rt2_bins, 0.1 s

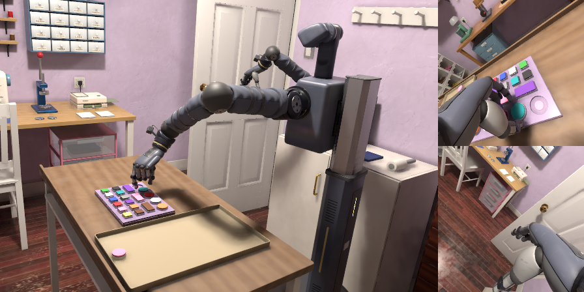R 541 -184 313, 0 0 -100, 100 0 0, 96, tips 15 -12 123, 21 106 124, 4 106 125, -13 107 122, -28 104 102. L 378 608 49, 0 0 -100, -3 -100 0, 28, tips 15 -18 124, 15 -76 126, 6 -44 64, -10 -42 57, -22 -41 52. Camera -648 1389 616, 63 -72 -30, -73 -67 8

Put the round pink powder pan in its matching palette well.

0 128 128 128 128 128 128 0 128 128 128 128 128 128 128 128 128 128 128 128 128 128 128 120 136 131 128 128 133 180 128 128 128 128 128 128 128 128 129 128 128 129 128 128 129
